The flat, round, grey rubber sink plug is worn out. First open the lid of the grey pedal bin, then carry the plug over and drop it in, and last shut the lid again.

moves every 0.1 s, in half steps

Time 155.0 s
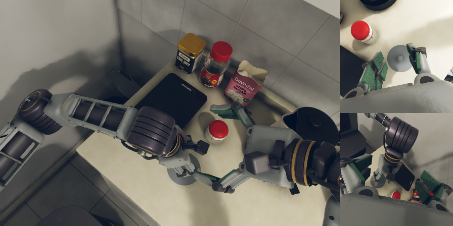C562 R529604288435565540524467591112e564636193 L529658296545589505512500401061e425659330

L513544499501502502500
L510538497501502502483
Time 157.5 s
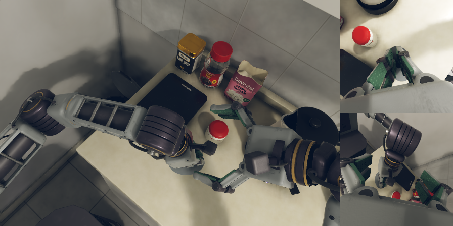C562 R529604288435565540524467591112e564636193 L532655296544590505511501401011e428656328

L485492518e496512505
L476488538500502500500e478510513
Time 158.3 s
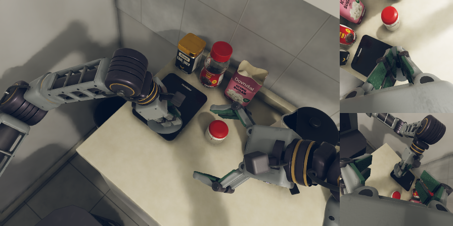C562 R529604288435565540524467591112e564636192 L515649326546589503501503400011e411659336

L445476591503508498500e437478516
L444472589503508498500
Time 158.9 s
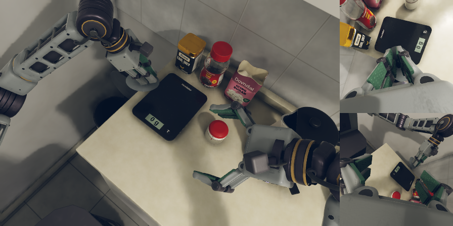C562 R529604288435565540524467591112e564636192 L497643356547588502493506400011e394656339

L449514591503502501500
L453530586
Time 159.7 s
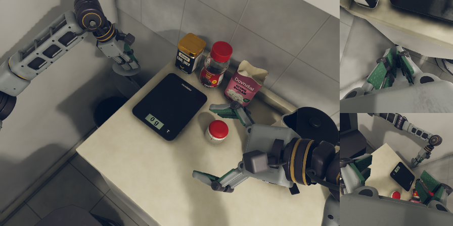C562 R528604289435565540524467591112e564636192 L483672388542591505499506400011e382666341

L487592540499490505500
L487594540499488505500
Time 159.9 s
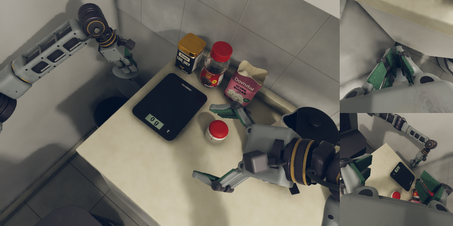C562 R528604289435565540524467591112e564636192 L481682393539592506503505400011e380669341

L487594540499488505500
L487592540499490505500
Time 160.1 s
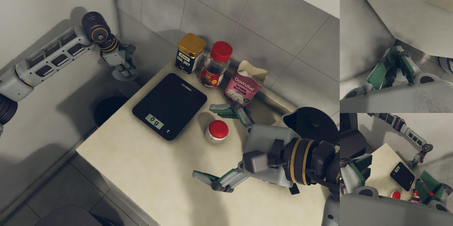C562 R528604289435565540524467591112e564636192 L480693397537593506507504400011e379673340

L485592541500490507500
L486592539500490507500e516538495
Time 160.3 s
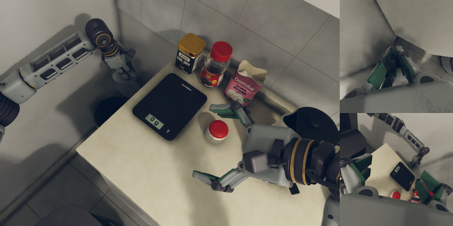C562 R528604289435565540524467591112e564636192 L478704402534594507511504401011e380676340

L485594537499488505500
L484596535498488504500
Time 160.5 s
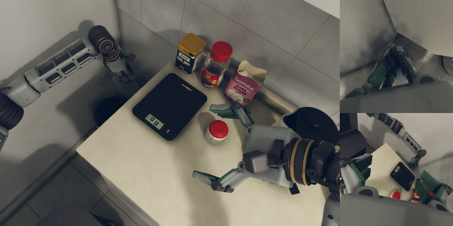C562 R528604289435565540524467591112e564636192 L477715406532594507515503401011e381680339

L480594533499486503500
L478596525499484503500
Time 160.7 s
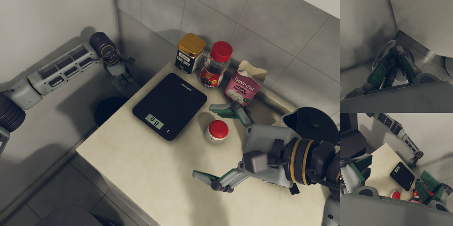C562 R528604289435565540524467591112e564636192 L474726410530595508521502402011e381683339

L474596520499484503500
L473596518501482502500
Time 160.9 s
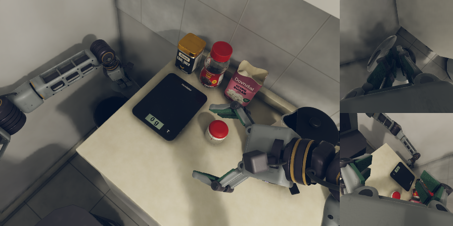C562 R528604289435565540524467591112e564636192 L471738412529595510527502404011e381687338

L471596515500480500500
L470596508501480497500
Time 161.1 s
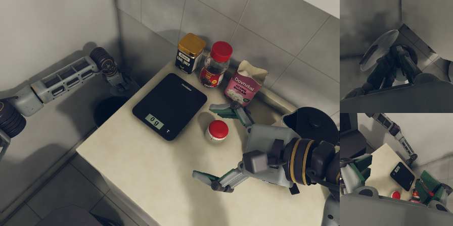C562 R528604289435565540524467591112e564636192 L468749414528595512534501406011e380690337

L467596503501478497500
L464598498501478497500
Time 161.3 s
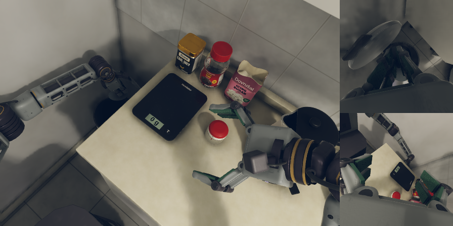C562 R528604289435565540524467591112e564636192 L465760414528595514542501409011e377694336

L463596496501478497500
L462596495502476496500
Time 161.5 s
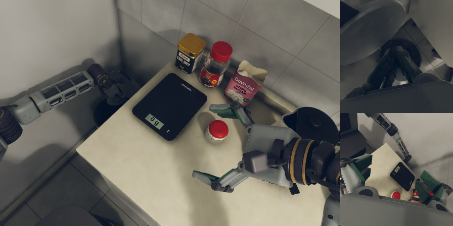C562 R528604289435565540524467591112e564636192 L461771414528595517550501413011e375698334

L464596494502476496500
L466596494502478496500
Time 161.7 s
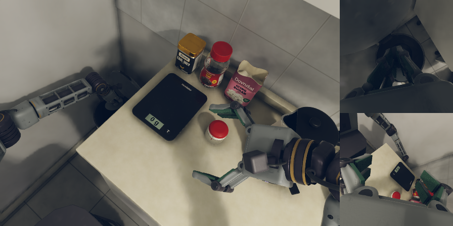C562 R528604289435565540524467591112e564636192 L457783413527594520558500418011e372702332

L474592495502484496500
L479590496501488497500
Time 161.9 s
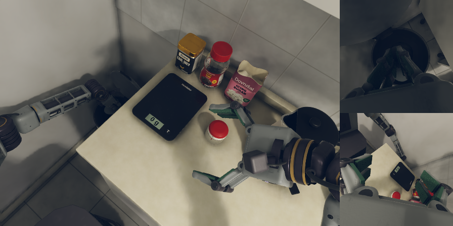C562 R528604289436565540524467591112e564636192 L454794413528594522562500422011e372706330

L486582496501492497500
L494574497502494499500
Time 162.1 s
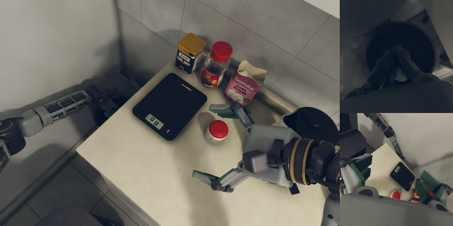C562 R528604289436565540524467591112e564636193 L452803413528593522564499423011e375710329

L496556498
L498540497501500502538
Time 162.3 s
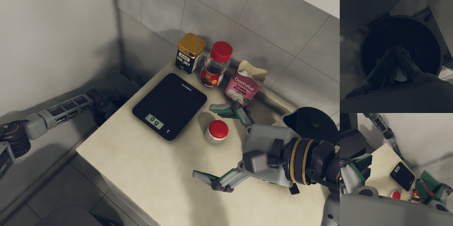C562 R528604289435565540524467591112e564636193 L452809413527593523565500424011e379712327

L498518497
L501502497500500500500
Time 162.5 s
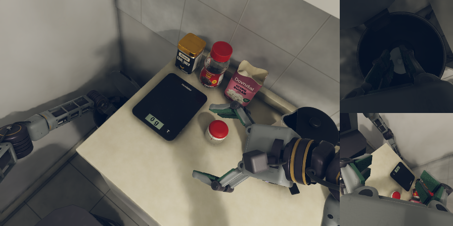C562 R528604289435565540524467591112e564636193 L452811413527593523565500424035e381713327

hold
hold
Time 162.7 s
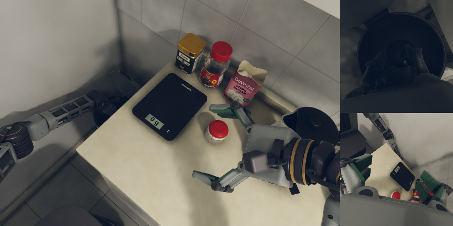C562 R528604289435565540524467591112e564636193 L452811413527593523565500424050e381713327

hold
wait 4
L501494497
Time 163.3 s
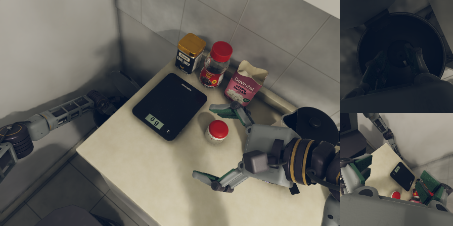C562 R528604289435565540524467591112e564636193 L452811413527593523565500424050e381713327

L502494496
hold
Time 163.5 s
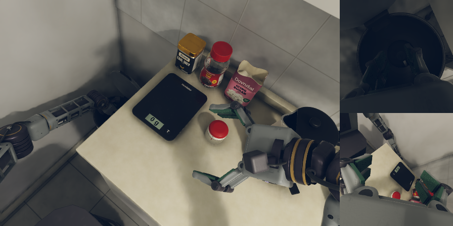C562 R528604289435565540524467591112e564636193 L453811413527593523565500424050e381713327

hold
hold
L499482498500494496506
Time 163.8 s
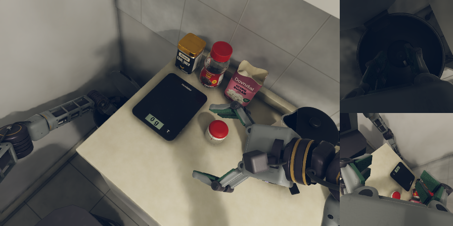C562 R528604289435565540524467591112e564636193 L453811413527593523565500424050e381713327

L499468498500486493516
L500458500500480488500
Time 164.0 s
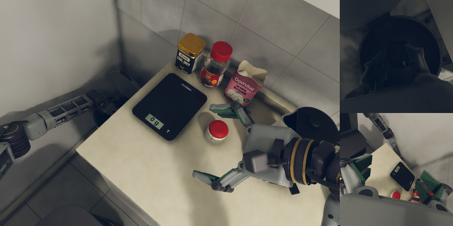C562 R528604289435565540524467591112e564636193 L453808413529593524569498427061e378712327

L502452499500476484510
L504456502502474480500
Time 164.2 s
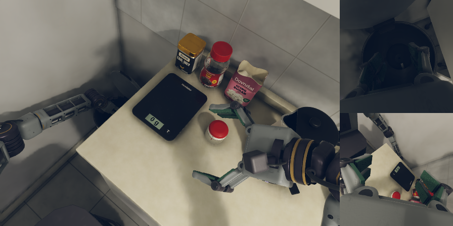C562 R528604289435565540524467591112e564636193 L453803413532591527575494434071e373711327

L506468503503472477500
L509482504504474475500
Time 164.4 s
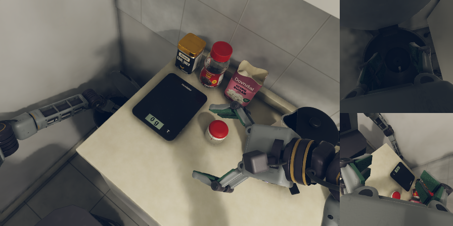C562 R528604289435565540524467591112e564636193 L454800413536588532581488442071e368711327

L512490505505476474500
L513494506505476474500
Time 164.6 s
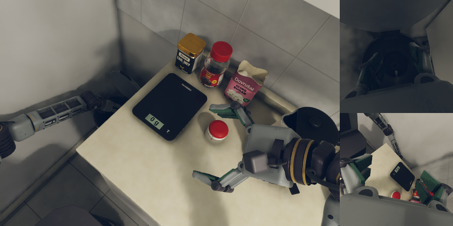C562 R528604289435565540524467591112e564636193 L455799414541583537584480450071e366712326

L513494506504478472500
L512492505503478470500
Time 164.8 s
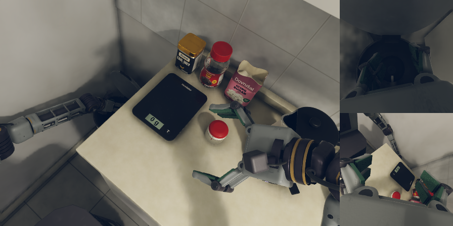C562 R528604289435565540524467591112e564636193 L457799415546578542586472457071e365714324

L512492505503478470500
L512492505503480470500
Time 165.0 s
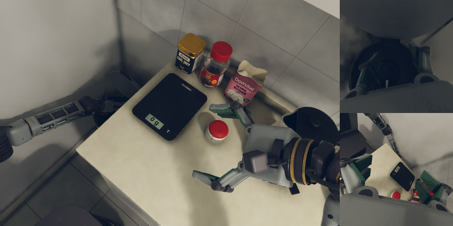C562 R528604289435565540524467591112e564636193 L458798416551572547586463464071e364716322

L510490506503480470500
L509482507499480470500
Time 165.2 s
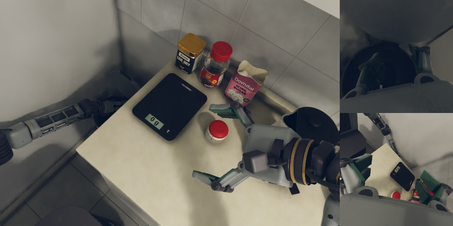C562 R528604289435565540524467591112e564636193 L459798417555566551583453471071e363718320

L510472506496478470500
L509462507494478471500
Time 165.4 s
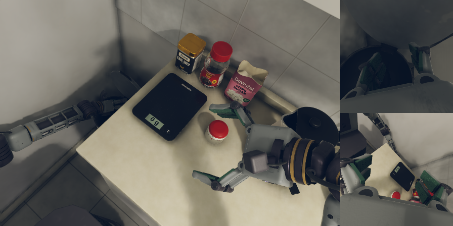C562 R528604289435565540524467591112e564636193 L460795418558560555579443478071e362721318

L507456508494478474500
L503446510490478476500
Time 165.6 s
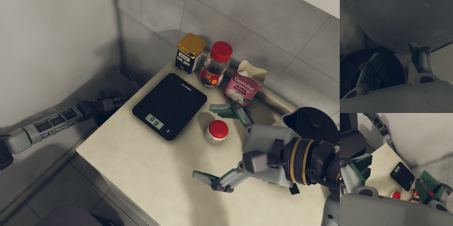C562 R528604289435565540524467591112e564636193 L461790419559556558575435487071e362723316

L503438510487478475500
L500430512486478476500
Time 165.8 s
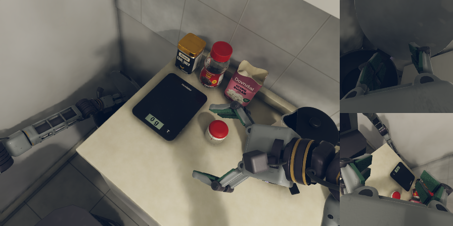C562 R528604289435565540524467591112e564636193 L461784420559553560569427496071e361725314

L501426509484478477500
L501422509484476477500
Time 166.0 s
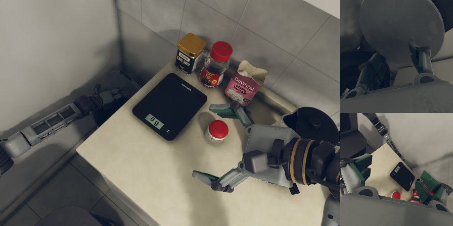C562 R528604289435565540524467591112e564636193 L461776421559552562562422507071e361727312

L500422512484476477500
L500422512486478476500e511508496
